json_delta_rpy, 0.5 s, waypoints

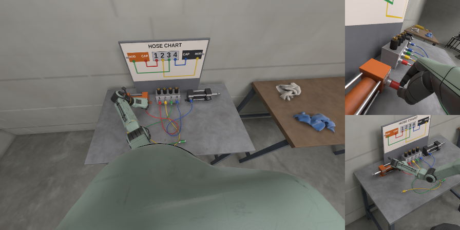R 728 -9 52, 28 -9 -95, -28 -96 0, 0, tips 19 46 147, 21 70 150, 9 54 76, -13 50 68. Base. Head -20 57. Camera 90 -25 831, 51 -19 -84, -35 -94 0

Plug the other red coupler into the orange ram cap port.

{"arm": {"position": {"x": 2.1, "y": -0.3, "z": 1.1}, "rotation": {"roll": -0.2, "pitch": -1.3, "yaw": 0.3}, "thumb": {"thumb_x": 4.0, "thumb_y": 23.9, "thumb_z": -10.0}, "index": {"index_x": 6.0, "index_y": -30.0, "index_z": -13.9}, "middle": {"middle_x": 0.0, "middle_y": 0.0, "middle_z": -0.2}, "ring": {"ring_x": -1.0, "ring_y": 1.9, "ring_z": -0.9}}, "base": {"forward": 0.2, "left": 0.0, "turn_left": 0.0}}
